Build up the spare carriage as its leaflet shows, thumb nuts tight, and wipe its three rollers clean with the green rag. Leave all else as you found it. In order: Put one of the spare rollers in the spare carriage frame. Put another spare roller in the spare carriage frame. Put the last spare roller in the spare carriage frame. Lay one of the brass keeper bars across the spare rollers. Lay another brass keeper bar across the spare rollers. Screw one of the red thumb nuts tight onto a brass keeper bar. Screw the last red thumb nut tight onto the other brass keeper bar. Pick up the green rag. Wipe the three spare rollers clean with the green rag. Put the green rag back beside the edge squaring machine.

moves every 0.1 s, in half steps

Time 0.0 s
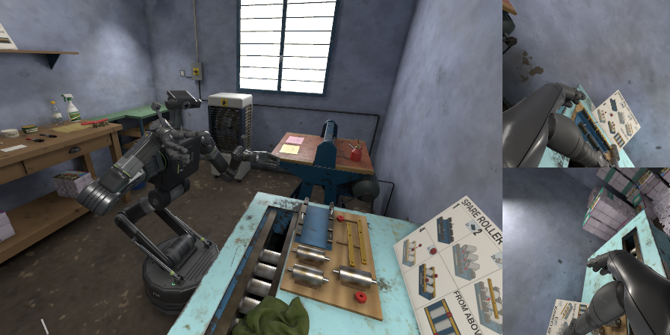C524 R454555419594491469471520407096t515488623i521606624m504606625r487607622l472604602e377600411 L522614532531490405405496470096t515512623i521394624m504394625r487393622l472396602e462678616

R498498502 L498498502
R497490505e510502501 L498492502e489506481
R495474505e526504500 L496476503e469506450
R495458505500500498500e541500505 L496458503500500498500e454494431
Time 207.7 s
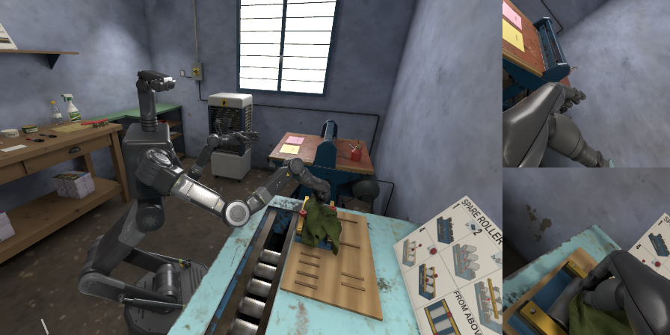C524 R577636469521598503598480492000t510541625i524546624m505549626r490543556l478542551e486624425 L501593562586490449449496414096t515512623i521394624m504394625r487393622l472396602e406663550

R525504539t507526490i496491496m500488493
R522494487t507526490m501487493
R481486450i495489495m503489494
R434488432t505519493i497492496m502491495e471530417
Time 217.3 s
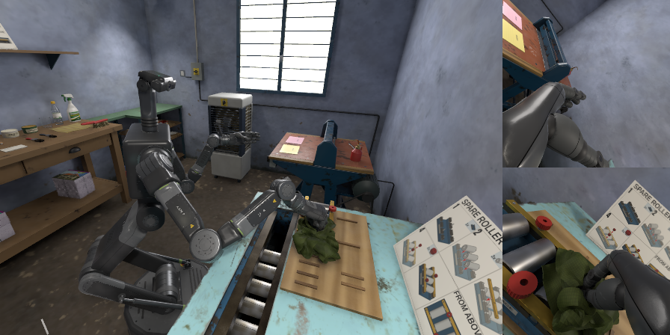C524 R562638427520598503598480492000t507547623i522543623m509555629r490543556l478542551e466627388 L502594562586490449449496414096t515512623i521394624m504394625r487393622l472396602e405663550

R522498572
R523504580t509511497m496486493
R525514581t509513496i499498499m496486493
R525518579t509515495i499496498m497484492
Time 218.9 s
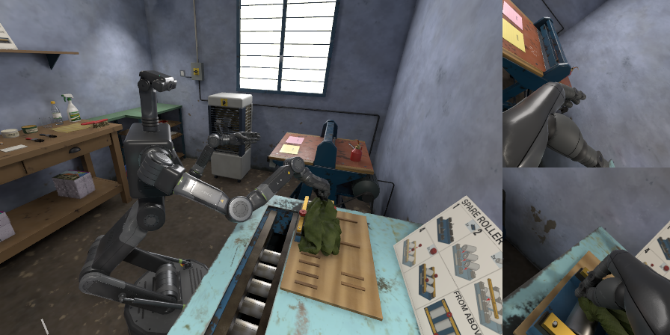C524 R579638476520598503598480492000t510550623i522541622m511556630r490543556l478542551e487624431 L502594563586490449449496414096t515512623i521394624m504394625r487393622l472396602e405663550

Rt505505499i500501501m495485493
R499496508t506505498
R511492537
R518488562
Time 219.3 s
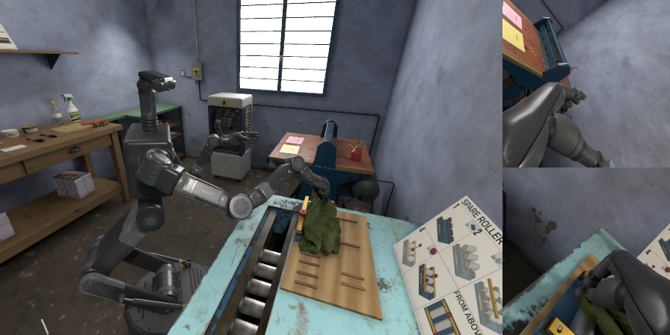C524 R581637481520598504598480492000t510550622i522541622m508556630r490543556l478542551e487623434 L502594562586490449449496414096t515512623i521394624m504394625r487393622l472396602e405663550

R519484568
R510482541
R495484491t506505499
R477490447e492520445
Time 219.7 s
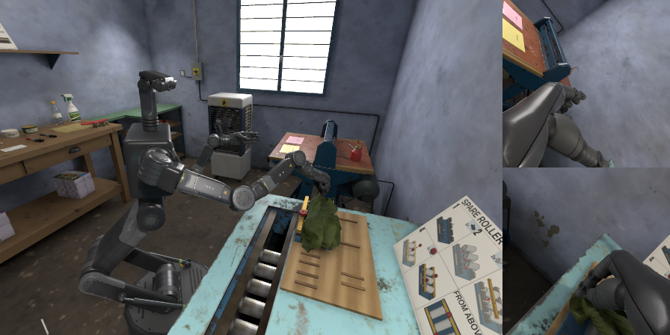C524 R582635485520598503598480492000t510550622i522541622m508556630r490543556l478542551e489618441 L502594563586490449449496414096t515512623i521394624m504394625r487393622l472396602e405663550

R459496423t506506498i500501500e485534419
R460500415e481532416
R489502403t506508497i500499500m498484491
R508498398t506510497m497483491
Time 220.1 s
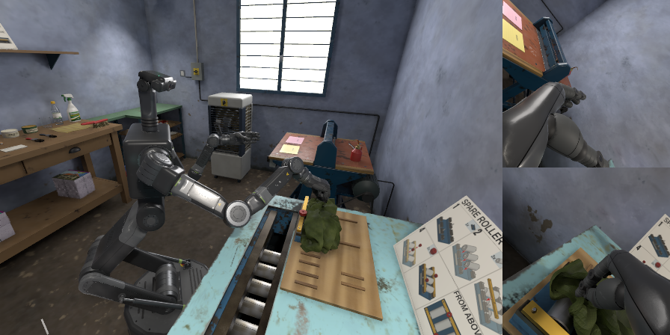C524 R577635466521598503598480492000t510550622i522541622m509556630r490543556l478542551e486624424 L501594562586490449449496414096t515512623i521394624m504394625r487393622l472396602e406663550

R499498401m497483491
R468498413t506505499i500501501m498485493
R435500420t506506498
R421498426
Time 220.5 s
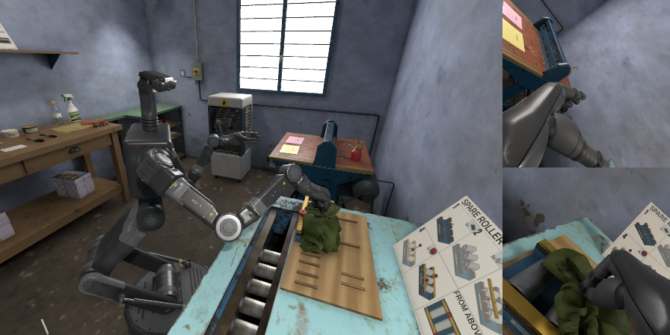C524 R569635449521598504598479492000t510550623i522542623m506556630r490543556l478542551e480627409 L502594562586490449449496414096t515512623i521394624m504394625r487393622l472396602e406663550

R437500424t506508497i499499499m499484492
R468500415t506510496i499498499m499483491
R501500403e469482438
R507508400
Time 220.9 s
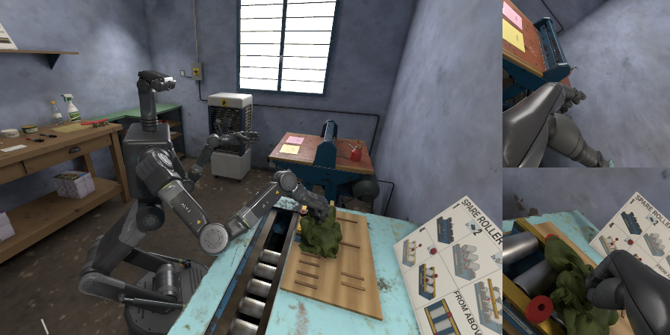C524 R564634431521598503597479492000t509550622i521542622m500553628r490543556l478542551e471627394 L501594563586490449449496414096t515512623i521394624m504394625r487393622l472396602e405663550

R483524420t507513495i499497498m505485492
R466524456t508515494i499496498m504484491
R477512495t507517493m502482490
R500502528t506515494m495481490
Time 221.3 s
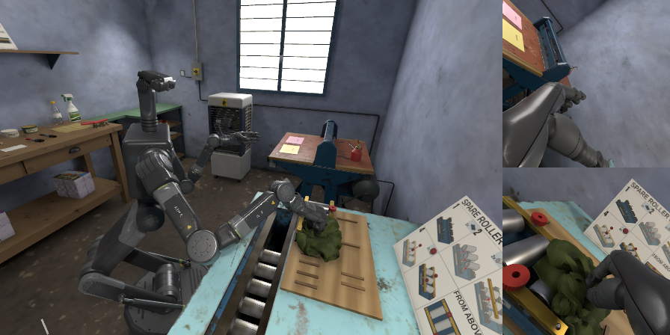C524 R560638423521598504598480492000t511551622i522542622m508556629r490543556l478542551e464627386 L501593562586490449449496414096t515512623i521394624m504394625r487393622l472396602e405663550

R515498554t505508497i499499500m496484492
R523498567t505504499i500501500m499486493
R524500575t505507498i499500500m499485493
R523512582t506510497m497484492
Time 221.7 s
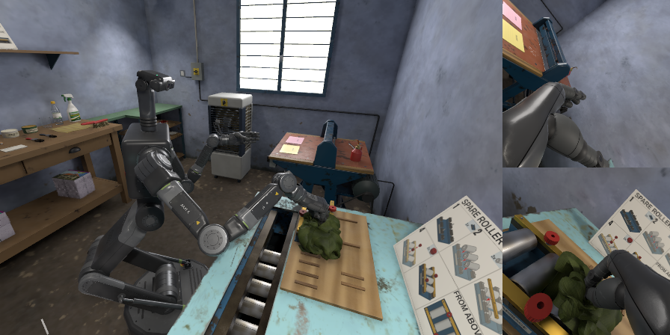C524 R564635435522598503597479491000t511551622i522542623m508556629r490543556l478542551e471628395 L501593562586490449449496414096t515512623i521394624m504394625r487393622l472396602e405663550

R526522585t506511496i499498499m498483491
R529518577t506513495i499496498m497481490
R526500573t506512495
R518500576t506513495
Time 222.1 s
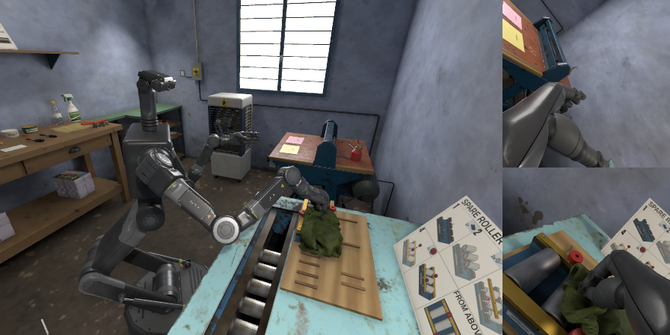C524 R570636450521598503597479491000t511551623i522541622m506555629r490543556l478542551e478628407 L501593562586490449449496414096t515512623i521394624m504394625r487393622l472396602e405663550

R519512582t506515494m498481490
R525520583t506516493i498497499m498481490
R528512575i498496498
R524496571t505511496i499497499m495482491
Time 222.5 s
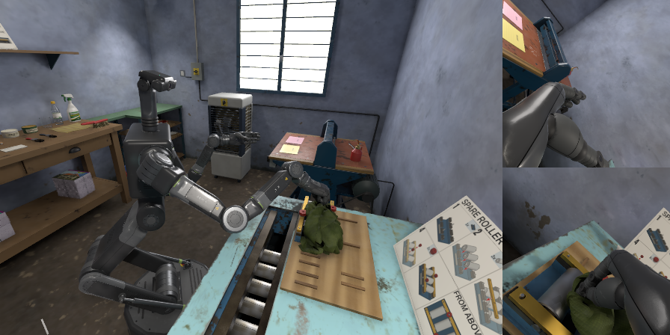C524 R576637465520598503598480491000t510551622i522541622m509556630r490543556l478542551e483627420 L502594562586490449449496414096t515512623i521394624m504394625r487393622l472396602e405663550

R518500576t506512495m495482490
R521508584t507514494i499496498m498481490
R523510584t507517493i498495498m502482490
R526500575t506516493
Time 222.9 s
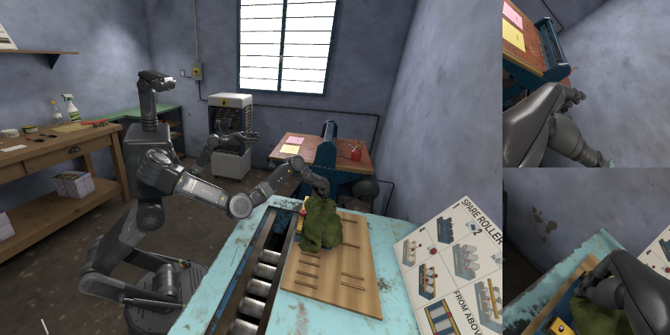C524 R580638481520598503598481492000t512551623i524543623m506555629r490543556l478542551e487622434 L502594563586490450449496414096t515512623i521394624m504394625r487393622l472396602e405663550

R521484564t505514494i497496498m499482490
R509480537t506516493i497495498m499481490
R492484489t506516493m499481489
R486490443i497494497e495516446
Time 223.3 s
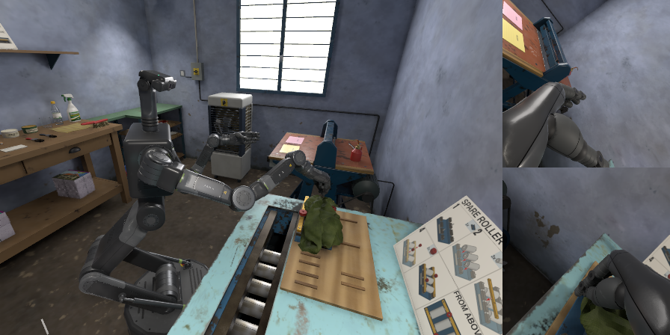C524 R582635485520598503598480492000t512551623i523543623m508555629r490543556l478542551e489618441 L501594563586490449449496414096t515512623i521394624m504394625r487393622l472396602e405663550

R492498412e494518428
R487500407t502494502i501504502m498493496e488520425
R452500416t505514494i498494497m495481490r500500501e473534417
R428498427t505513494i499494497m496481490e464540414
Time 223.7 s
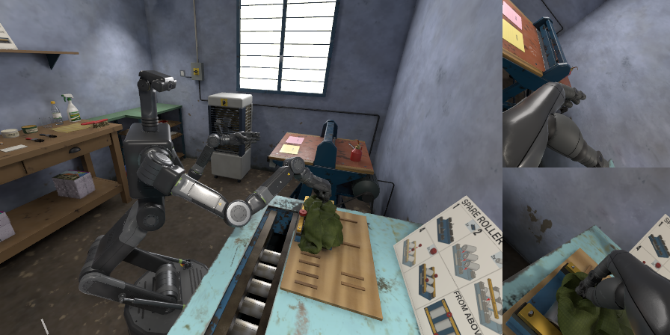C524 R575635467521598504598480492000t512550623i522544624m510556630r490543556l478542551e486624425 L502594562586490449449496414096t515512623i521394624m504394625r487393622l472396602e405663550

R437498424t504509497i499495498m496483492e465530418
R468498415t505511496i499495498m497482491r500500499e472512427
R501498403t505513495m500483491
R512500397
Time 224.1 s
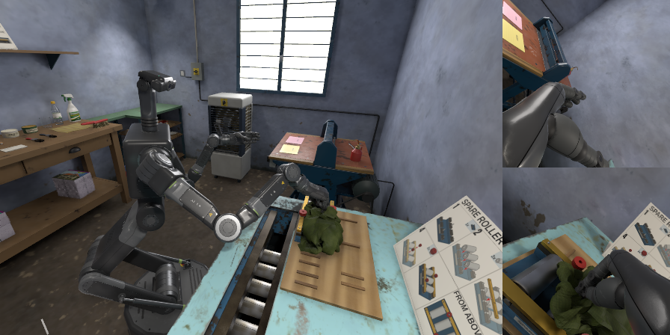C524 R571634449521598504598480492000t513550623i524544624m510555630r490543556l478542551e479627409 L501594562586490449449496414096t515512623i521394624m504394625r487393622l472396602e405663550

R499502401
R470498413
R435496426t503507497i498498499m495486492
R426502431t503506498
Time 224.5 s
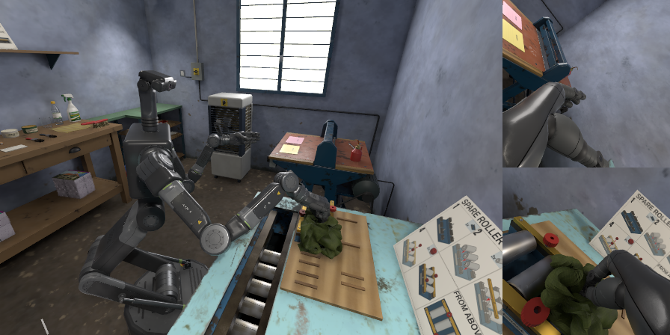C524 R563634431521598504598479492000t513550623i523545624m508555629r490543556l478542551e471627395 L502594562586490449449496414096t515512623i521394624m504394625r487393622l472396602e405663550

R452518432t503508497i498496498m496485492
R489520449t504511496i498495498m498484492
R506512487t505510496
R511502525t504506498i499498499m501488494
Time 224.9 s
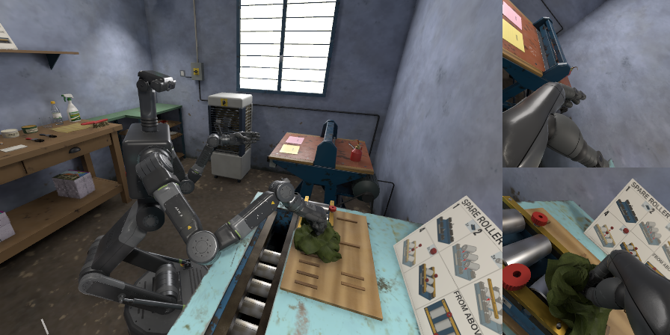C524 R560638423520598504598480492000t511550623i522544623m502553628r490543556l478542551e464627386 L502594562586490449449496414096t515512623i521394624m504394625r487393622l472396602e405663550

R517498554
R521498568
R522500574m501488494
R523508580t505510497i499498499m501487493
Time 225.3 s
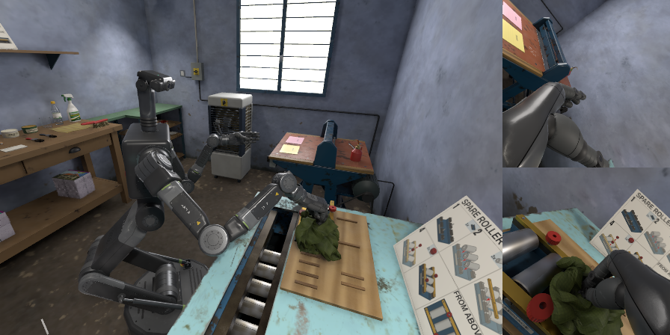C524 R564635435522598503597479492000t512549623i522544623m505553628r490543556l478542551e471628395 L501593562586490449449496414096t515512623i521394624m504394625r487393622l472396602e405663550

R525516581t505512495i499496498m500486492
R527514577t504514494i498495497m499485491
R524498573t504509497i499497499m499487493
R520498574t505507498
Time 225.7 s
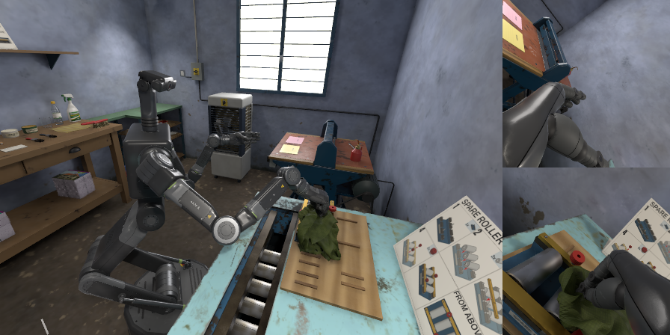C524 R570636451521598503598480492000t512549623i522543623m504552628r490543556l478542551e478629408 L502593562586490449449496414096t515512623i521394624m504394625r487393622l472396602e406663550

R520506576t505509497
R523514580t503512495i498496498m500487493
R524510575t503514494i498494497m498485492
R522498574t502509496i499496498m497487493e522482556
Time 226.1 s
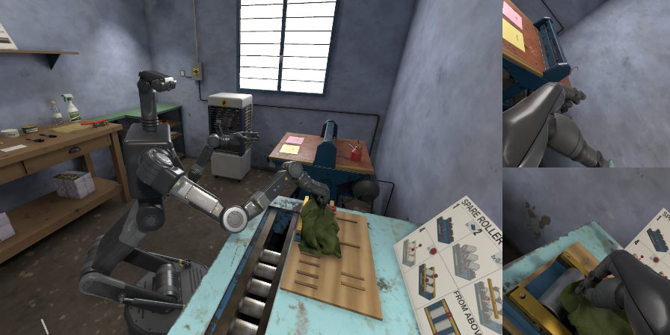C524 R576637465521598503598480492000t514549623i523543623m510554629r490543556l478542551e483627421 L502594562586490449449496414096t515512623i521394624m504394625r487393622l472396602e406663550

R518500574t503508497i499498499m496487493
R517510568t503510496m497487493
R512516541t503512495i498496498m498487493
Rt503514495i498494498m497485492
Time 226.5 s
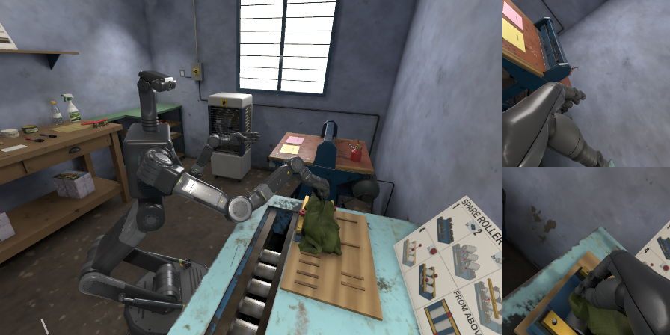C524 R579638477520598503598480492000t512549623i523544623m504552628r490543556l478542551e487624431 L502594563586490450449496414096t515512623i521394624m504394625r487393622l472396602e405663550

Rt503509497i499497498m499487493
R493498495t504509497
R496498499t504512495i498496498m502487493
R507494523t502507497i498498499m500489494
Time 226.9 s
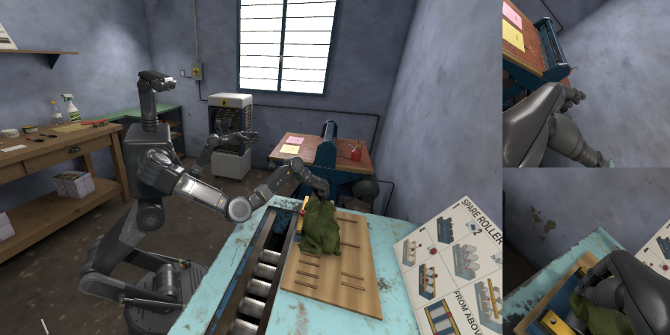C524 R579638476520598503598480492000t515550623i524544623m507552628r490543556l478542551e486624430 L501594562586490449449496414096t515512623i521394624m504394625r487393622l472396602e405663550

R517490552t501505498i499498500m499489495
R519484566
R516482560t502508497i498496499m498488494
R502484518t502510496i497495498m498487493
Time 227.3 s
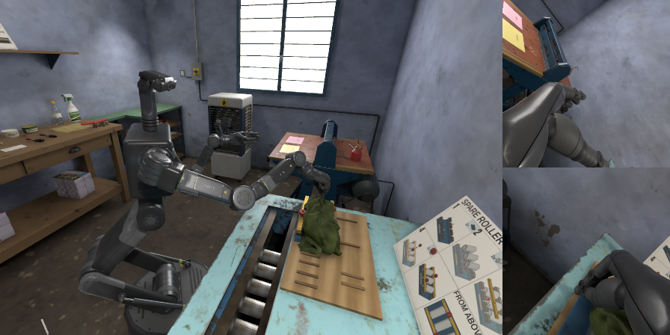C524 R583635488520598503598480492000t514549623i524545624m506552628r490543556l478542551e489618441 L502594563586490449449496414096t515512623i521394624m504394625r487393622l472396602e406663550

R486488468t502512495i497494497m498486492
R468494430t503515494i497493497m499485492
R455500419t502494502i501505502m503499498r500499503l501499503
R474500409t505517493i497492497m502486492r500498504l501498504
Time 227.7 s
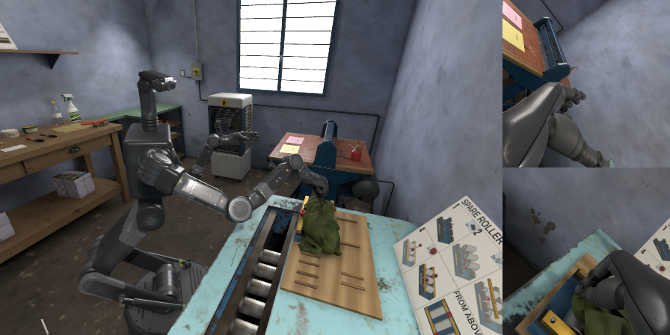C524 R576635475521598504598480492000t514550623i523547625m507553628r490542557l479541552e487623431 L502594562586490449449496414096t515512623i521394624m504394625r487393622l472396602e405663550

R502500399t503518492r500499502l500499501
R507498400t503516493i497491496r500501499e486498429
R486498409i498491496r500501498l500501498
R451496420t504517492i497490495r499501498l500501498
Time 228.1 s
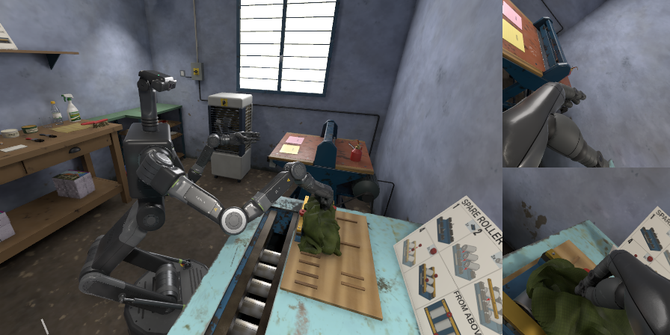C524 R575635455520598504598480492000t514550623i524546624m506551628r490543557l478541552e483625416 L502594562586490449449496414096t515512623i521394624m504394625r487393622l472396602e405663550

R422496428i497491496
R426496427t503516493i497492496m499486492r500501499
R451496422t504518492i498491496m498484491
R488498409
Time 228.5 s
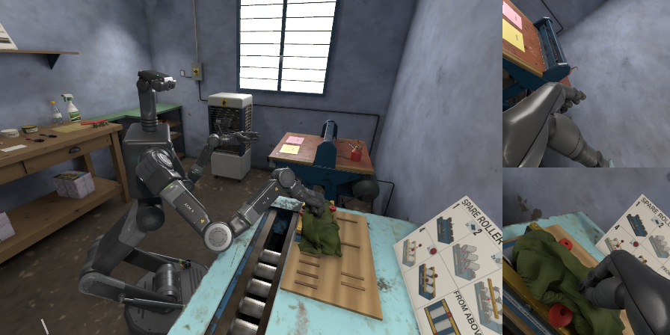C524 R563635438521598504598479492000t514549623i524545624m506550627r490543556l478542551e473629399 L501594562586490449449496414096t515512623i521394624m504394625r487393622l472396602e405663550

R512500397t503516493m501487492
R498508413t501510496i497496498m498490494r500500499
R468518442
R465514479t503513495i497494498m501489494
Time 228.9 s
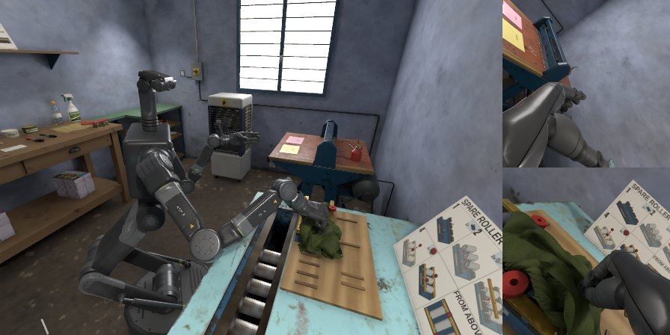C524 R561638422520598504598480492000t513549623i523546624m504550627r490543556l478542551e466627388 L502594562586490449449496414096t515512623i521394624m504394625r487393622l472396602e405663550

R487504510t503512495
R510498541t502510496i498495498m500490495
R520498562t500506497i497496498m497491495
R524498573
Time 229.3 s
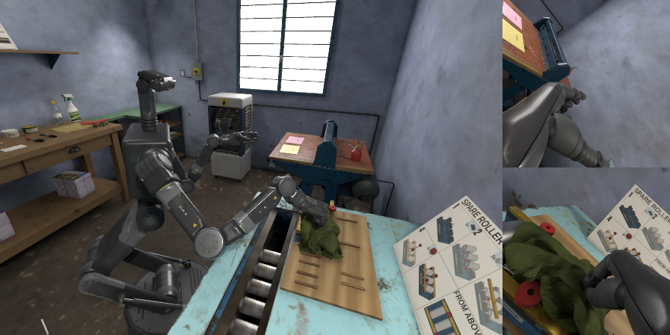C524 R563636430521598503597479492000t515548623i523545624m507550627r490543556l478542551e468628392 L501593562586490449449496414096t515512623i521394624m504394625r487393622l472396602e405663550

R523508578t501509497i498496499m498490495
R523516580t502512496i498495498m498490495
R525520579t502514495i497493497m498490495
R526508573t502515494m498488493
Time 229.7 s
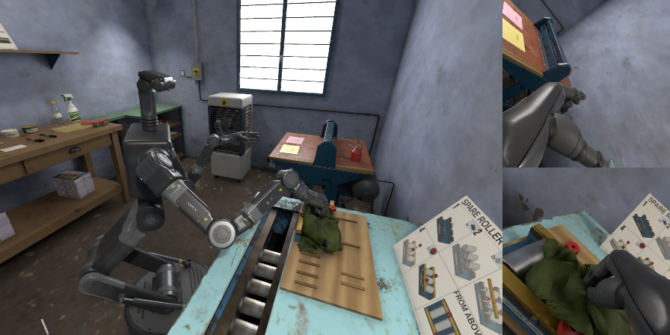C524 R568638446520598503598480492000t514549624i523545624m505550627r490543556l478542551e475630404 L502594562586490449449496414096t515512623i521394624m504394625r487393622l472396602e405663550

R522496572t502510496i498494497m500490494
R518506576
R523512580t503513494i498493497m500489494e526492557
R525514579t501516493i496492496
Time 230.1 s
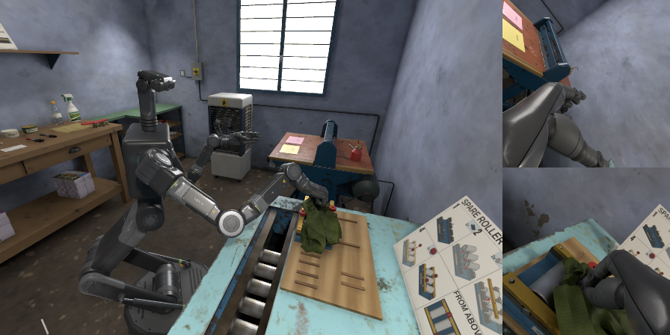C524 R573638460520598503598480492000t517548624i525546624m508548626r490543556l478542551e481628416 L501594562586490449449496414096t515512623i521394624m504394625r487393622l472396602e405663550

R526502573t500515494i495492497
R520500576t500511496i497495498m497491496
R519510578t501514495i497495498m497490495
R523514582t502515494i497492497m498489494
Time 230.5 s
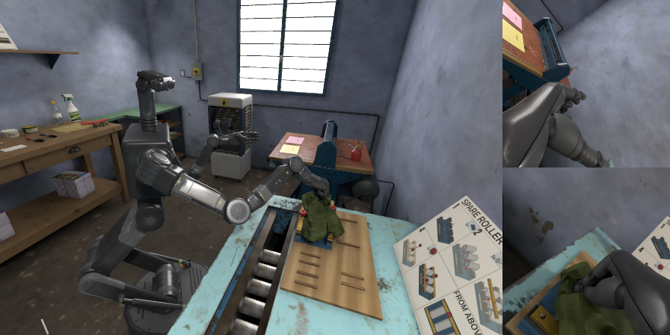C524 R578636475521598504598480492000t514549624i524547625m504548626r490543556l478542551e486624428 L501593562586490449449496414096t515512623i521394624m504394625r487393622l472396602e405663550

R525510577t502517492i496491496m500489494
R523494567t503518492i496490496m501489494
R518480556i496491496
R500480514m500489493
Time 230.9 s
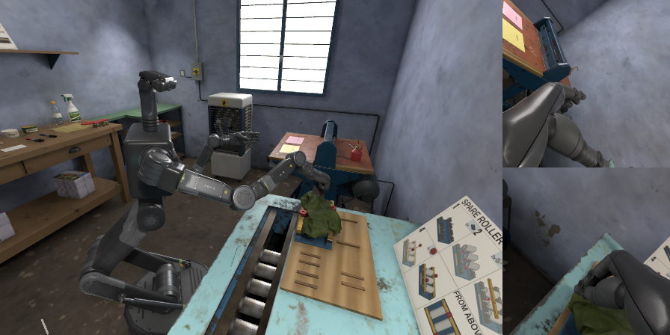C524 R583635489520598503598480492000t517549624i526547625m508547626r490543556l478542551e489618442 L502594562586490449449496414096t515512623i521394624m504394625r487393622l472396602e406663550

R485486466
R488496425i494491496
R495500406t498494501i498504501m499503500r500499502l501499502
R474500409t498494500m498504500r500498505l501498505e481526418
